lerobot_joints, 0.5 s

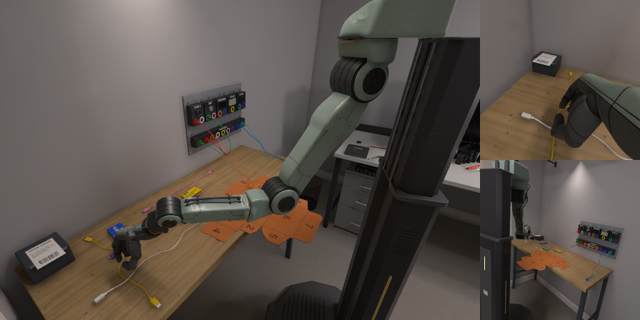R joints -34 26 73 -21 -59 69, 694 378 59, 16 41 -90, 93 -37 0, 5, tips 23 39 129, 24 74 130, 8 53 90, -14 48 80. Torso joints 697. Base. Camera 182 762 689, 27 -85 -45, -95 -30 0
{"j1.pos": -34.5, "j2.pos": 25.7, "j3.pos": 73.2, "j4.pos": -20.7, "j5.pos": -59.4, "j6.pos": 69.1, "grip.pos": 4, "thumb_x.pos": 22.6, "thumb_y.pos": 39.1, "thumb_z.pos": 129.0, "index_x.pos": 23.9, "index_y.pos": 74.0, "index_z.pos": 130.5, "middle_x.pos": 8.1, "middle_y.pos": 52.6, "middle_z.pos": 89.9, "ring_x.pos": -13.7, "ring_y.pos": 48.4, "ring_z.pos": 80.2, "t1.pos": 697.4, "forward.pos": 0.0, "left.pos": 0.0, "turn_left.pos": 0.0}

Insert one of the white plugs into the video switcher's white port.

{"j1.pos": -36.3, "j2.pos": 29.7, "j3.pos": 60.8, "j4.pos": -22.0, "j5.pos": -50.8, "j6.pos": 72.0, "grip.pos": 4, "thumb_x.pos": 22.2, "thumb_y.pos": 39.0, "thumb_z.pos": 128.5, "index_x.pos": 23.9, "index_y.pos": 73.4, "index_z.pos": 130.0, "middle_x.pos": 7.2, "middle_y.pos": 52.7, "middle_z.pos": 89.6, "ring_x.pos": -13.7, "ring_y.pos": 48.4, "ring_z.pos": 80.4, "t1.pos": 697.4, "forward.pos": 0.0, "left.pos": 0.0, "turn_left.pos": 0.0}
